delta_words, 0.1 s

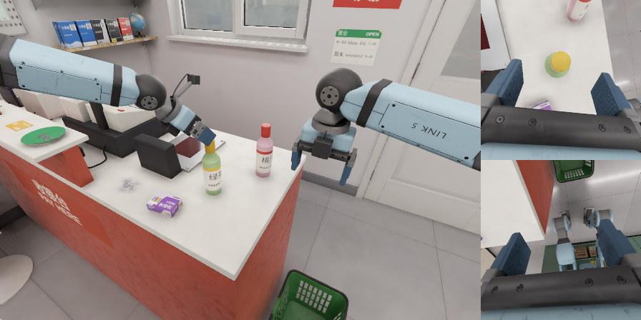R 174 306 405, 0 100 0, 87 0 -50, 94. L -116 298 569, 49 76 42, 65 0 -76, 94. Camera 536, 0 57 82, 100 0 0

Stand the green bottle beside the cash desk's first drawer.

L right 6 down 11 away 5
